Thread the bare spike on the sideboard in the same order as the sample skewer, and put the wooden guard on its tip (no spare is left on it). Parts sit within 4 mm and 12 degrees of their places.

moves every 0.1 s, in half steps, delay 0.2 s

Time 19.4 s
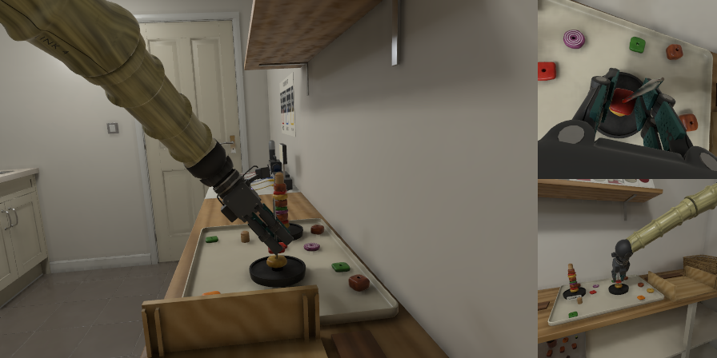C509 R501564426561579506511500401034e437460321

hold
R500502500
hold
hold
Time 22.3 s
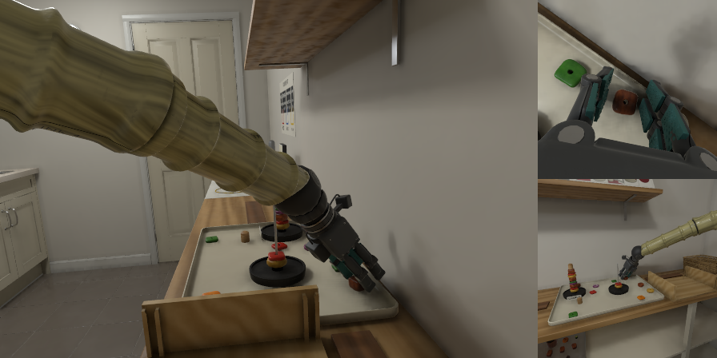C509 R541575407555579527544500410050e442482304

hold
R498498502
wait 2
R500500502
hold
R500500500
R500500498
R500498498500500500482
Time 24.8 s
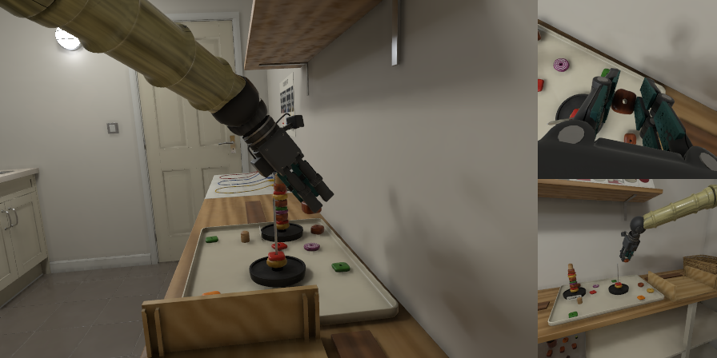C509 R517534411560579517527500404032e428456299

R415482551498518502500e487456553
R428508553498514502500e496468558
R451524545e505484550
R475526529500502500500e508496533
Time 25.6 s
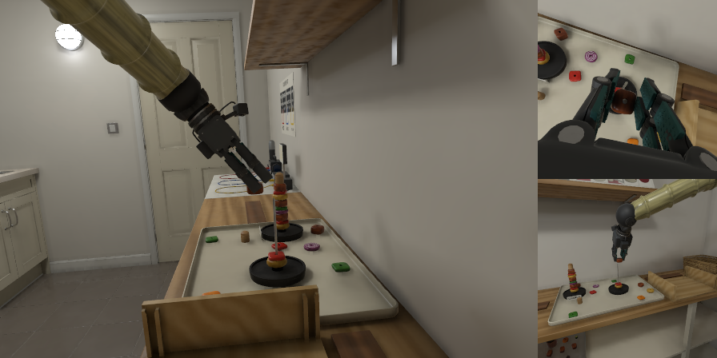C509 R492529425562578507511500401032e424443313

R515500504
R531500505
R539504505
R538506506e514516510
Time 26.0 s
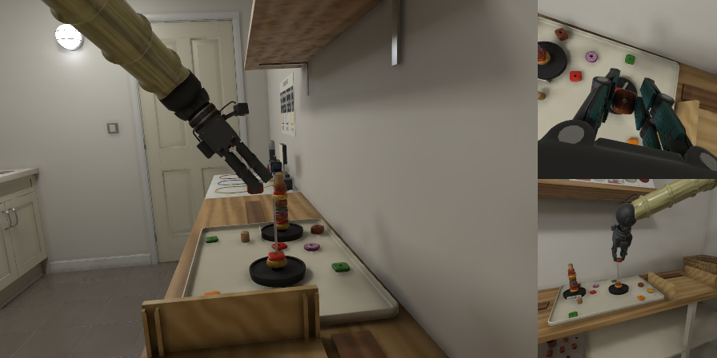C509 R493529426562579507511500401032e424443314

R525506504500500500500e513514506
R514506502e507508503
R504506501e504504501
R500510500
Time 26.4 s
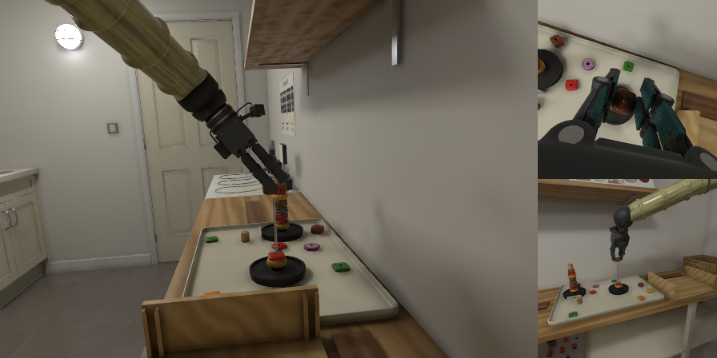C509 R501530427561579507511500401032e427446316

R500514500
R500520500
R500528500
R498538500
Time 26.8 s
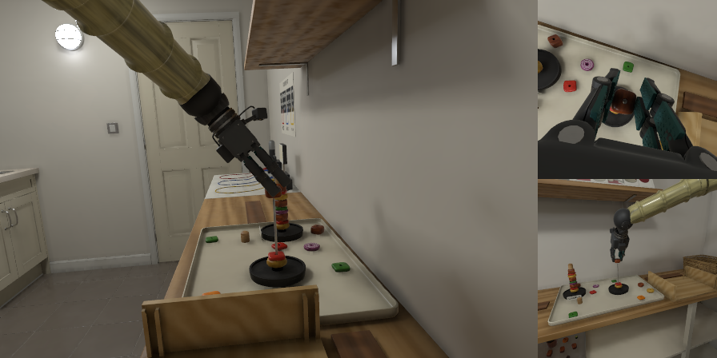C509 R501532427561579507511500401032e428446316

R498550502e515522507
R500556502e519528507
R498560502e520528509
R498562500e520526511
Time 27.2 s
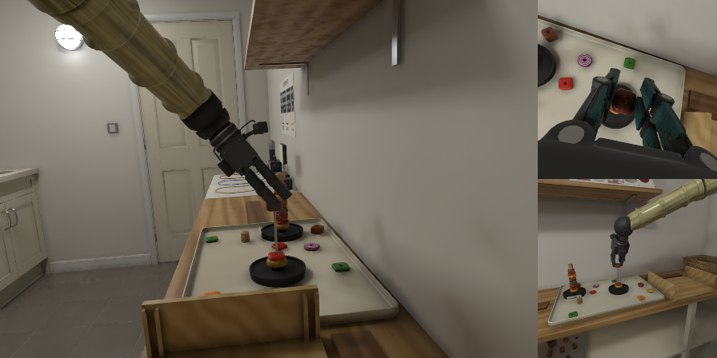C509 R502540427561579506511500401032e430449318

R498564500e520526513
R498562502e520528513
R498552502e516524509
R498542500e514520508
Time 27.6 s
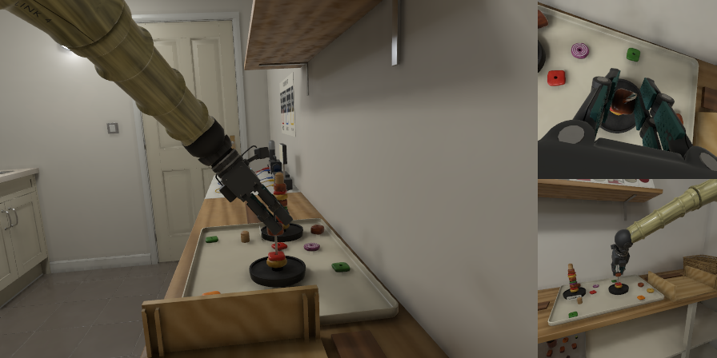C509 R502554427561579506511500401032e434455320

R498524502e509514505
R498512502500500500515
hold
R500500500
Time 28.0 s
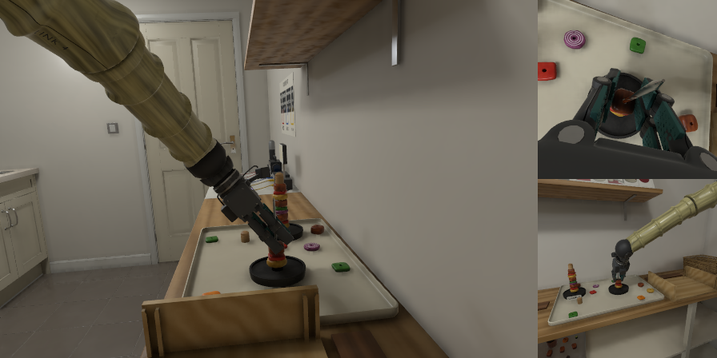C509 R502563427562579506511500401032e437459322

hold
hold
hold
hold
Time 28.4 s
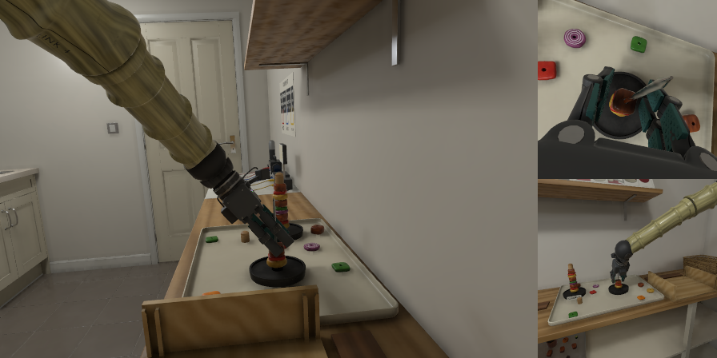C509 R502564427561579507511500401047e437460322

R477488498
R454474494
R432462491e476468480
R420462496500500500513e477468482
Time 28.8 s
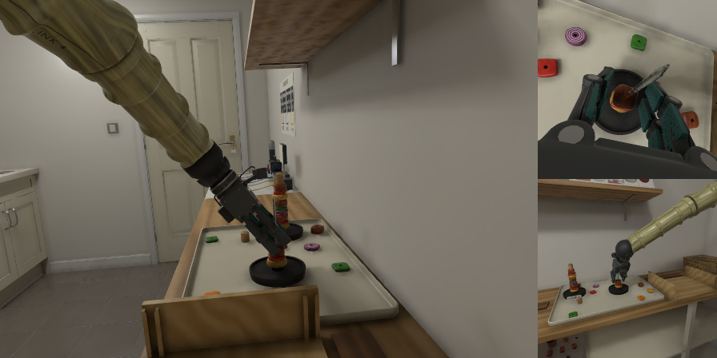C509 R499562426561579507511500401047e437459322

R428480517e488476510
R447498544e501488542
R491518566e516506568
R534528577e526524579
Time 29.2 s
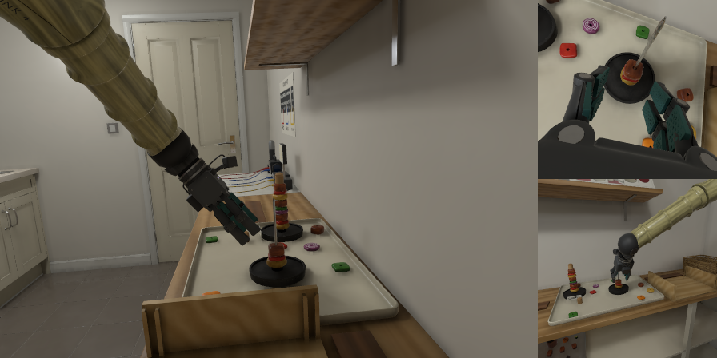C509 R483556428562578507511500401060e432452320

R560528575e529534574
R570526567e528538566
R577522560e526540558
R581522555e524542555
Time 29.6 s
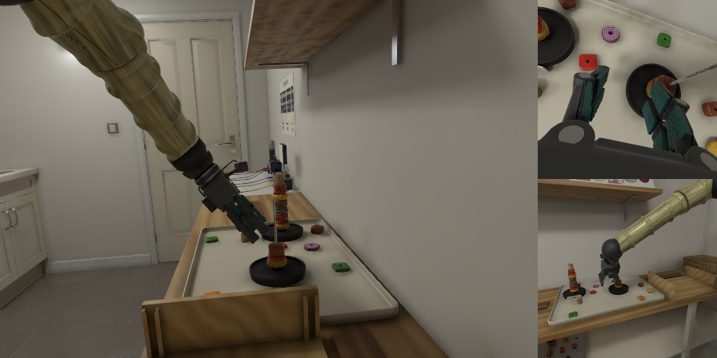C509 R491562443561579506511500401060e437456335

R586524550e523544551
R587524544e522548547
R581522535e519544541
R571522526e516542534
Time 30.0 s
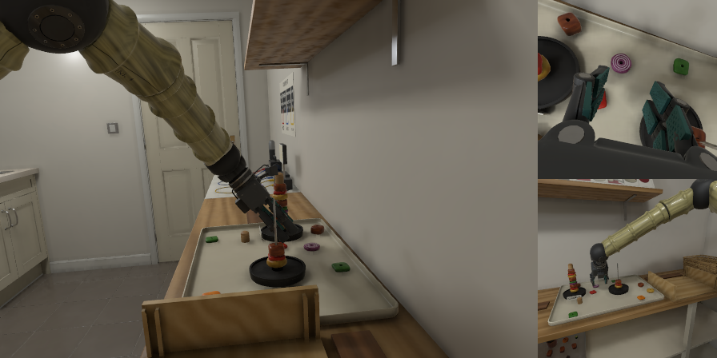C509 R508567455561579506511500401060e442465348

R558526518e513538526
R544528511e511534518
R527526505
R513522502
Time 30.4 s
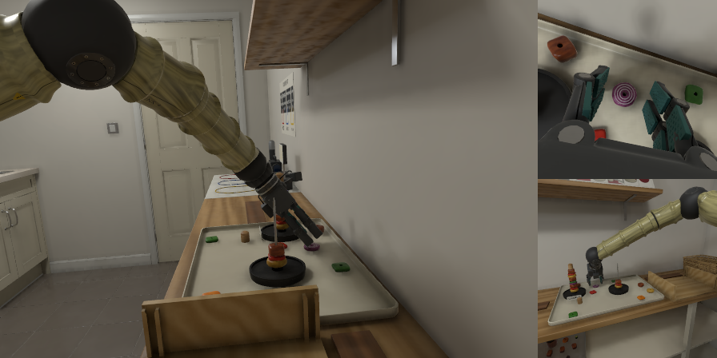C509 R522572460561579506511500401060e446474356

R504512499
hold
hold
R500498500
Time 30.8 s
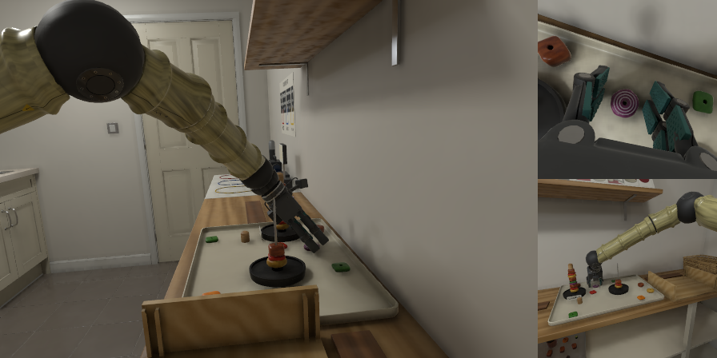C509 R525576461561579507511500401060e447478358

hold
hold
hold
R498498498500500500478
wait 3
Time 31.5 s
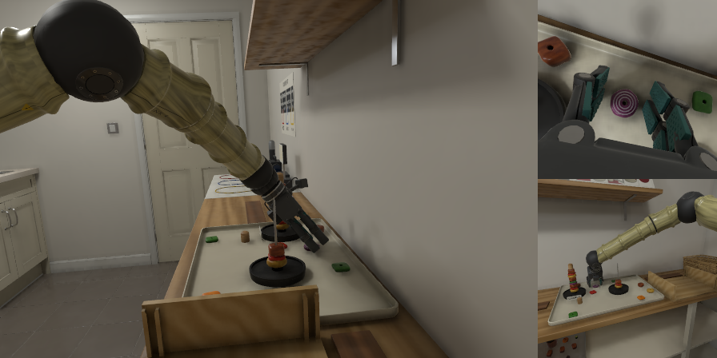C509 R525576461562579507511500401060e447478358

R500496500500500500497
R496480499
R489460498e494478487
R473438495500500500496e488464478
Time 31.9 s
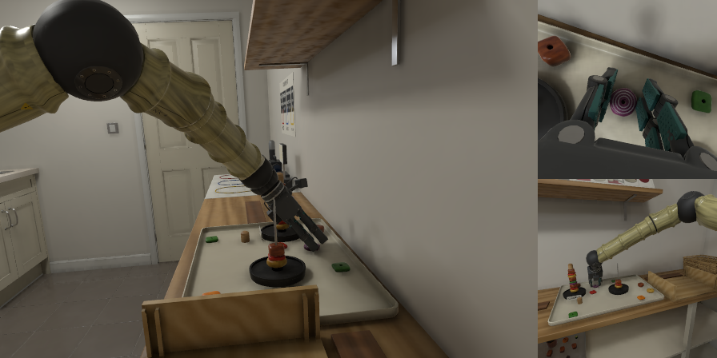C509 R525576460562579507511500401039e447477357

R458424489500500500509e480448469
R447418485500500500490e474438466
R438420480e471436462
R433426475e471440458
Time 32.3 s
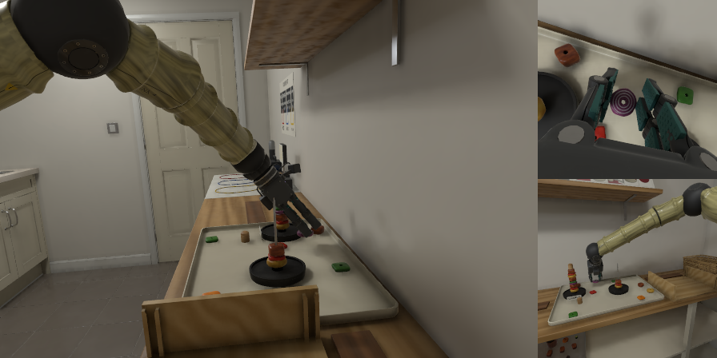C509 R520564459562578507511500401038e444469353

R432430469e468442455
R432432461498502502504e467446449
R435432454e466448443
R444436445498500502497e464452435
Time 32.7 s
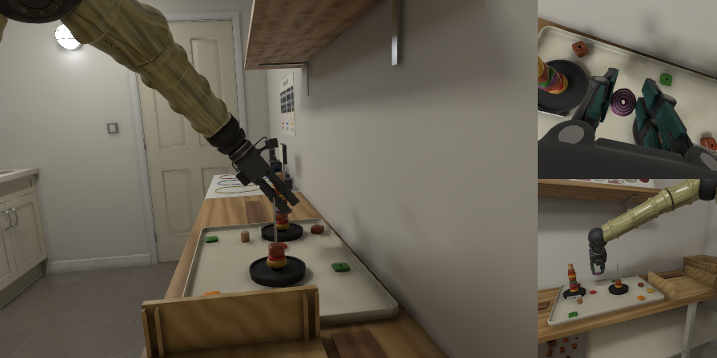C509 R506547454562578507511500401036e438456343

R452444433498500502497e463460425
R468456420e467474416
R485470423e474486421
R496488456
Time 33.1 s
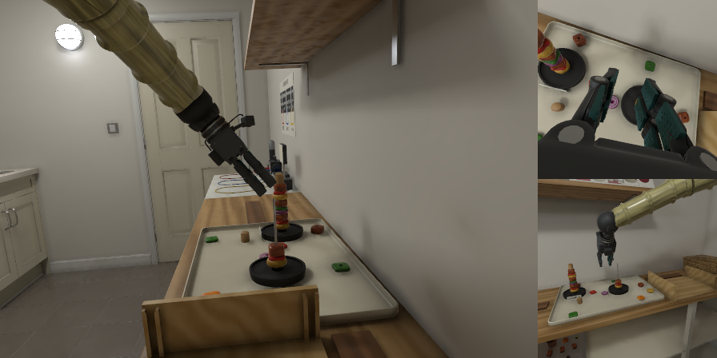C509 R493534442562579507511500401037e430446329

R500500488
hold
hold
hold
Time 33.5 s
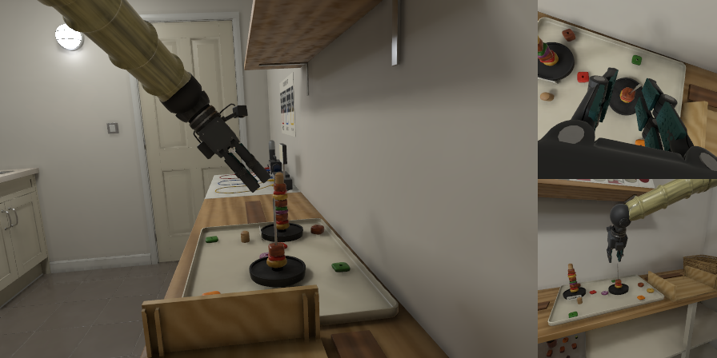C509 R491530432561579507511500401038e426444319

R500512514500506500523
R500526533500514500500
R500530536500524500500
R499526531500532500500e513502575
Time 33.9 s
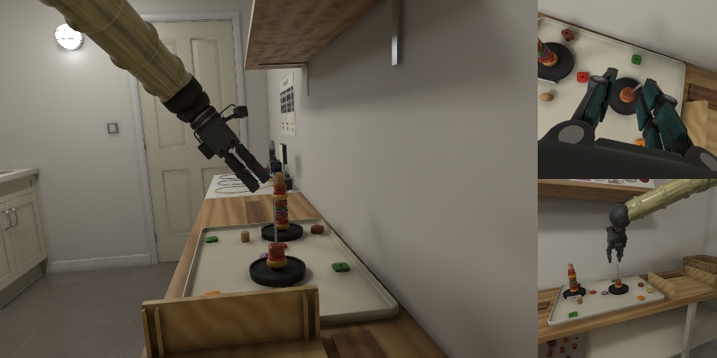C509 R491531433561579506509500400044e427444321

R500524522500534498500e511504575
R501524520500536498500e509506574
R501524520498536500500e508508572
R501524518498536500500e508510568
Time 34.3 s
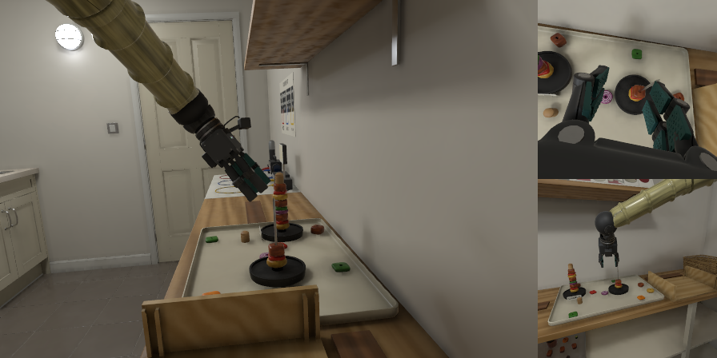C509 R491537439561579493488500401061e429444336

R500526514500536500500e507514566
R502528512500536500500e509518561
R504528511500534500500e510520557
R506528509500534498500e510524555
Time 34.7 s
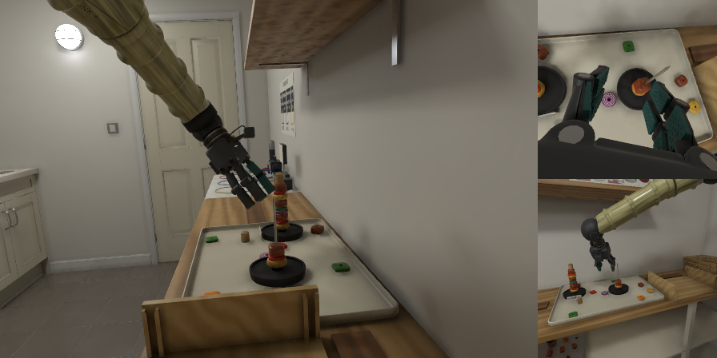C509 R492542443556579476461500408061e431447351

R505528507498536498500e509526553
R505530505498536500500e510530549
R505530503500534500500e509528543
R506532501500534500500e511532541
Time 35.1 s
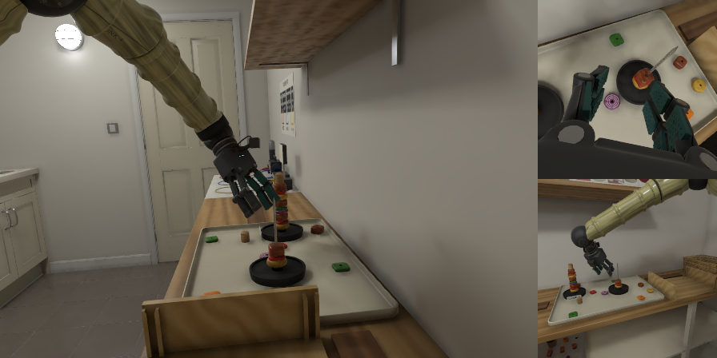C509 R493549445548579462438500422061e433452363

R506530501500536500500e511534539
R507532503500536500500e510536537
R507534503500534498500e512540534
R507534503498532498500
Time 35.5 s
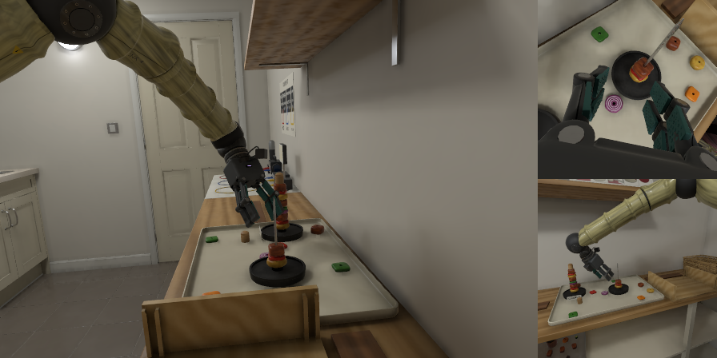C509 R494555445536579451419500441061e436459372

R507538505498524500500
R509536507500516500500
R505522503
hold
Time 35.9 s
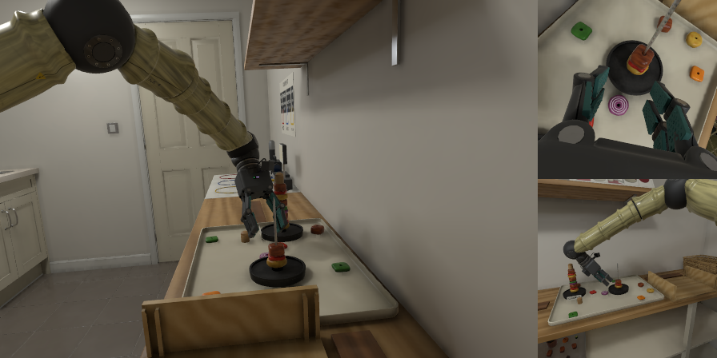C509 R496563446524579443408500461061e438467379

hold
hold
R498506498
R495514497
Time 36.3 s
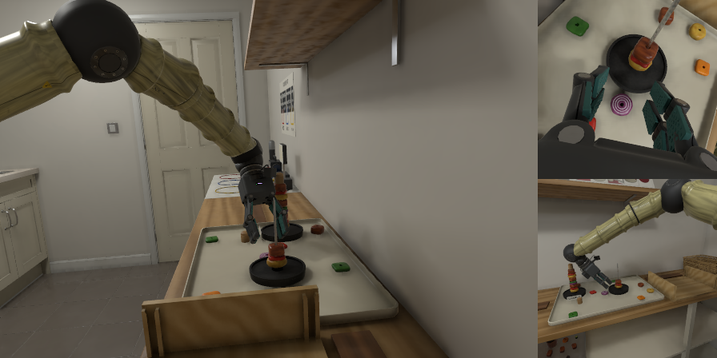C509 R496566447522579442407500464061e438469381

R495522497e508514497
R496528499
R498532498
R498532500
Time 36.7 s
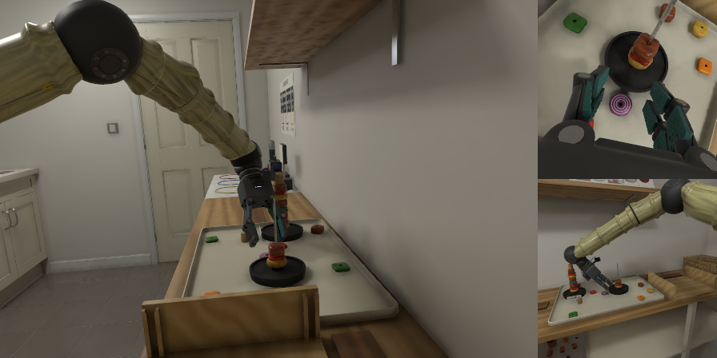C509 R495569446523579442407500464061e439471381

R498524500
R500514500
R500504500
hold
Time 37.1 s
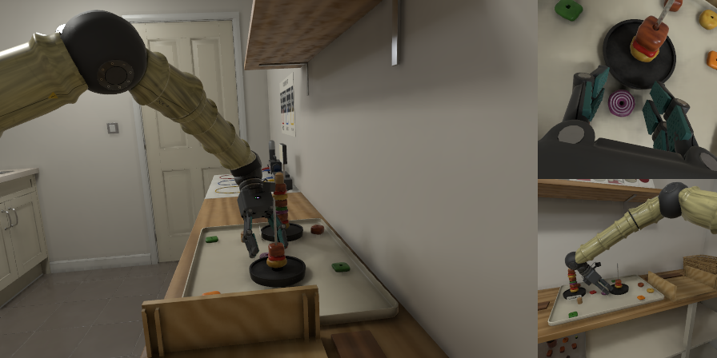C509 R495575446522579442407500464061e440474382

hold
R500500500500500500477
hold
hold
hold
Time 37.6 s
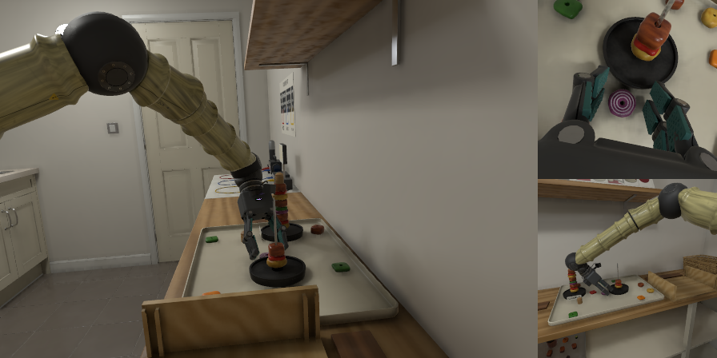C509 R495576446522579442407500464058e440474382

R498488500
R496466499e496482490
R493446497500492500500e492466479
R487436494500480500500e486448468
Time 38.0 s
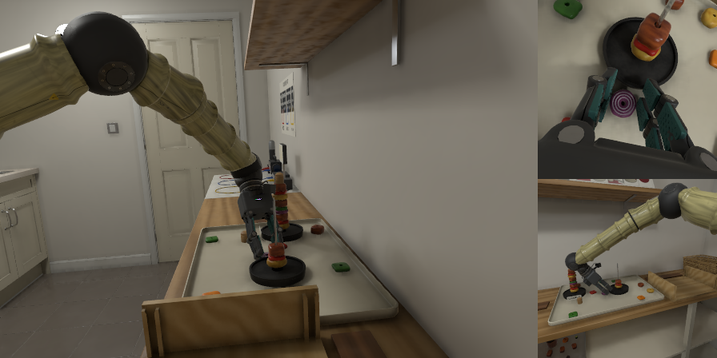C509 R495575446522579442407500464040e440474382

R484438491500470500500e483442460
R484448491500464500500
R486458490500464500500
R486462492500464502500
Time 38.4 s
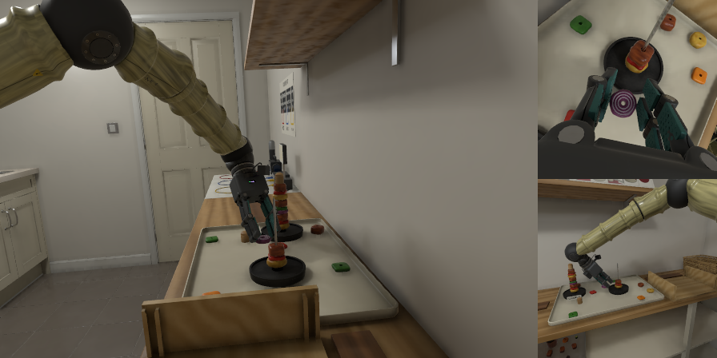C509 R493563445530579446413500452040e437464375

R486464490500462502500e487462447
R486464488500462500500e488464443
R487464484500464500500e488464439
R487464484500464500500e485466438
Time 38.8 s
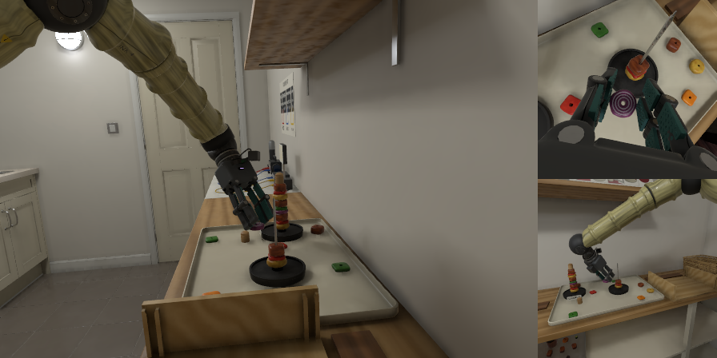C509 R490554443544579457430500429040e434454366

R489464484500462500500e485470434
R493464483500462502500e486474429
R495466481502464502500e487480427
R498466478502464500500e487484423
